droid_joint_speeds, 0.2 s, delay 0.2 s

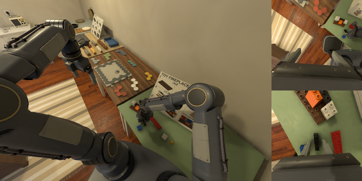R joints -33 67 13 96 -45 41 32, 360 115 25, 0 0 -100, 75 -67 0, 38. L joints 25 -10 -1 91 -18 90 -28, 285 439 401, 0 0 -100, 0 -100 0, 110. Torso joints 554. Base. Camera 42 35 763, 59 27 -76, 42 -91 0

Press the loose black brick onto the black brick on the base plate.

[-0.01, 0.01, 0.00, -0.01, 0.00, 0.00, 0.00, 1.00, 0.00, 0.00, 0.00, 0.00, 0.00, 0.00, 0.00, 0.00, 0.000, 0.000, 0.000, 0.00]
